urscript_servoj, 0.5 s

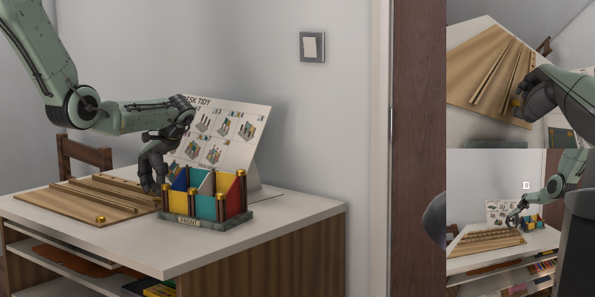R joints -46 22 65 36 -78 -80, 366 471 53, 0 0 -100, -51 86 0, 30, tips 19 32 149, 30 81 150, 8 81 150, -14 48 80. Torso joints 811. Base. Camera 451 -1491 581, 6 98 -21, 100 -6 -4
servoj([-0.7994, 0.3796, 1.1268, 0.6333, -1.3608, -1.4015])
rq_move(188)
set_thumb([0.019, 0.032, 0.149])
set_index([0.030, 0.081, 0.150])
set_middle([0.008, 0.081, 0.150])
set_ring([-0.014, 0.048, 0.080])
set_torso([0.811])
set_base([0.000, 0.000, 0.0000])

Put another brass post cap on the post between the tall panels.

servoj([-0.8005, 0.4174, 1.0087, 0.6451, -1.2954, -1.4498])
rq_move(189)
set_index([0.030, 0.080, 0.150])
set_ring([-0.014, 0.048, 0.079])
set_base([0.000, 0.000, -0.0001])
